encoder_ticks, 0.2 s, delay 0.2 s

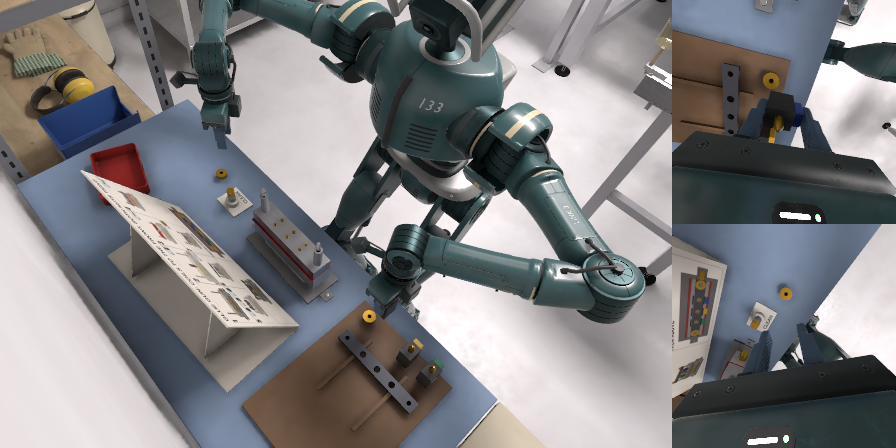R joints 105 65 -93 118 -80 96 -80, 390 -272 158, 1 0 -100, -72 -69 -1, 36. L joints 110 61 -111 126 -84 82 -27, 363 238 93, 0 0 -100, -100 -1 0, 46. Torso joints 368. Base. Camera 759 438 984, -41 -38 -83, -74 67 6
3239,2785,993,3391,1139,3139,1135,36,3294,2745,789,3480,1088,2982,1739,46,368,0,0,2048

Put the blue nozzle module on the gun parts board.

3239,2785,993,3392,1139,3139,1135,36,3229,2784,758,3414,1020,2935,1645,40,368,0,0,2048
